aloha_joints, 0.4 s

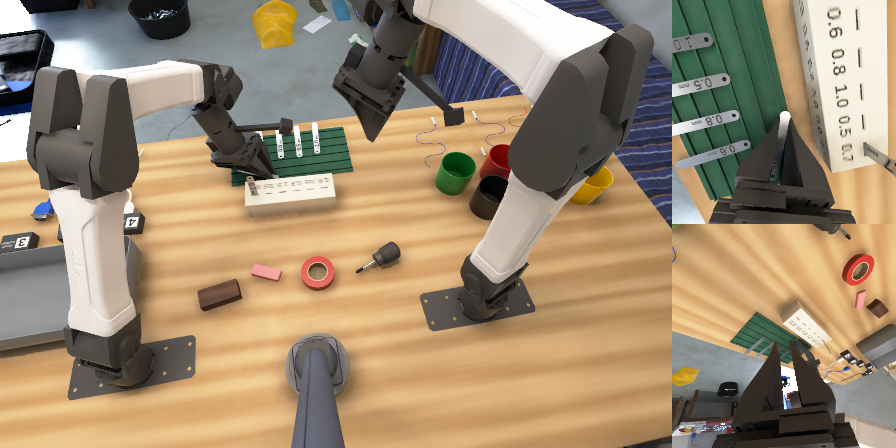R joints 23 7 83 80 74 -30, 330 -157 983, 6 33 -94, -82 56 14, 16. L joints 24 39 82 60 72 88, 410 40 817, -13 -28 -95, -90 44 -1, 12. Camera -94 -12 1429, 50 -9 -86, -18 -98 0
[0.420, 0.677, 1.423, 1.042, 1.255, 1.538, 0.16, 0.401, 0.119, 1.444, 1.388, 1.288, -0.522, 0.21]

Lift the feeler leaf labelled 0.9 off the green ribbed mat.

[0.435, 0.646, 1.379, 1.097, 1.280, 1.494, 0.09, 0.401, 0.119, 1.444, 1.388, 1.288, -0.522, 0.21]
